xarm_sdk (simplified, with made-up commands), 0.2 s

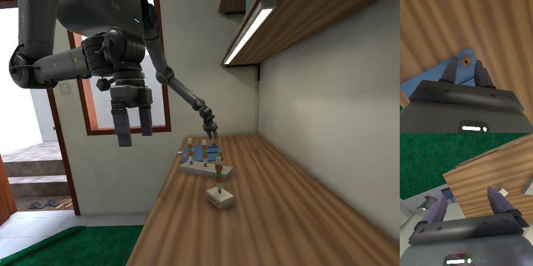R 239 -290 298, 0 0 -100, 0 100 0, 94. L 312 599 68, 18 33 -93, 89 -46 0, 40. Base. Camera 488 -696 394, -20 96 -21, 98 20 -6
right.set_servo_cartesian([239.3, -289.9, 298.0, 180.0, 0.1, -179.9])
right.set_gripper_position(850)
left.set_servo_cartesian([312.2, 599.1, 68.0, 179.8, -22.2, 62.5])
left.set_gripper_position(366)
base.move(0.0, 0.0, 0.0)

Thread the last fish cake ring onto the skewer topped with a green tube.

left.set_servo_cartesian([313.0, 598.6, 54.0, 179.9, -22.2, 62.5])
